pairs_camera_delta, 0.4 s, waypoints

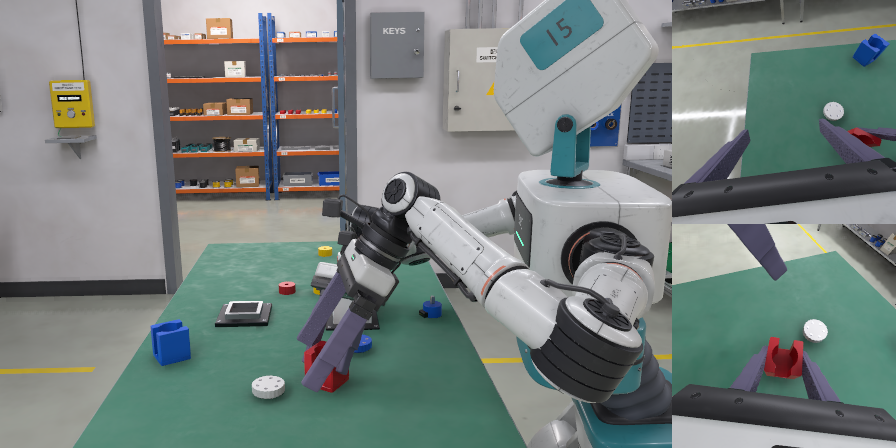R -17 232 1065, -30 90 -31, -85 -11 51, 56. L -35 184 881, -52 84 15, -10 -24 97, 128. Base. Camera 521, -2 -97 -24

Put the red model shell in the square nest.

R: position x=-5 y=-23 z=+2 rotation rx=+0.2 ry=+1.5 rz=+0.1 grip=-12
